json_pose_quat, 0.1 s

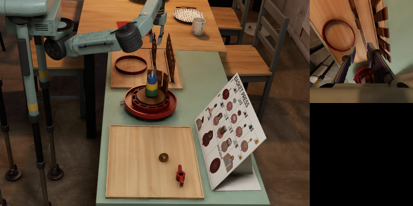R 670 185 194, 0 0 -100, 96 -28 0, 31. Base. Camera 525 -1712 1187, 7 80 -59, 100 -4 7
{"arm": {"position": [0.670, 0.185, 0.194], "rotation": [0.000, -0.801, -0.599, 0.003], "gripper": 0.031}, "base": [0.000, 0.000, 0.000]}

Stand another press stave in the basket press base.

{"arm": {"position": [0.676, 0.226, 0.177], "rotation": [-0.001, -0.734, -0.679, 0.001]}}
